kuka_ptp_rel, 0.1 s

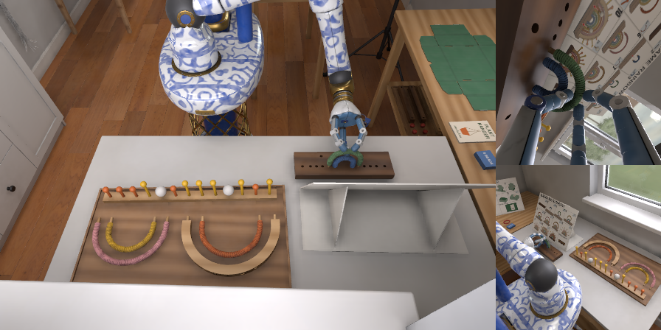R joints -97 71 -15 94 -80 66 161, 342 457 101, 98 0 -20, 20 0 98, 17, tips 0 -18 147, 14 8 146, -13 9 146. Torso joints 566. Base. Camera 939 229 836, -59 -6 -81, -4 100 -4

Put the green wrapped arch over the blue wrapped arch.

PTP_REL {A1 1.08, A2 -1.85, A3 0.74, A4 1.05, A5 0.05, A6 -2.34, A7 -0.92}
GRIP(18.5)
